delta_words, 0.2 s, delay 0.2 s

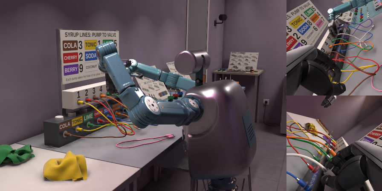R -158 323 1911, -30 90 -32, -38 -42 -82, 15, tips 19 32 124, 25 62 126, 8 62 127. L -142 232 1412, 0 98 19, 16 19 -97, 25, tips 15 -27 124, 24 -67 126, 6 -67 125. Base. Camera 520, 0 18 98, 100 0 0

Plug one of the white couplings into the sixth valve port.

R right 42 up 34 near 12 tipaway 2 cw 11 tipright 2 open 11t497495501i500506499m499505499 L right 0 close 1t500500500i500500500m500500500 B500500500
